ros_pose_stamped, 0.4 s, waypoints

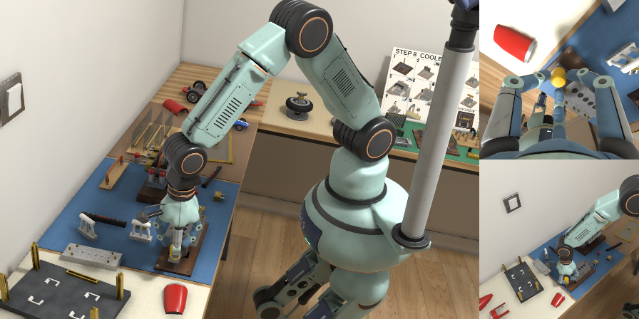R 448 126 77, 0 0 -100, -13 -99 0, 32, tips 0 -24 147, 21 12 146, -21 12 146. Base. Camera 589 962 851, -25 -81 -52, -97 21 14
pose: {position: {x: 0.4479, y: 0.1261, z: 0.0775}, orientation: {x: 0.998, y: -0.067, z: 0.002, w: 0.001}}
gripper: {position: 0.0316}
thumb: {thumb_x: 0.0000, thumb_y: -0.0239, thumb_z: 0.1469}
index: {index_x: 0.0208, index_y: 0.0116, index_z: 0.1463}
middle: {middle_x: -0.0206, middle_y: 0.0118, middle_z: 0.1463}
base: {forward: 0.0000, left: 0.0000, turn_left: 0.000}

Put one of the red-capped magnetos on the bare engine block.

pose: {position: {x: 0.4398, y: 0.1000, z: 0.1038}, orientation: {x: 1.000, y: -0.019, z: 0.002, w: 0.001}}
gripper: {position: 0.0203}
thumb: {thumb_x: 0.0000, thumb_y: -0.0194, thumb_z: 0.1454}
index: {index_x: 0.0163, index_y: 0.0096, index_z: 0.1448}
middle: {middle_x: -0.0165, middle_y: 0.0094, middle_z: 0.1448}
base: {forward: -0.0002, left: 0.0000, turn_left: 0.000}
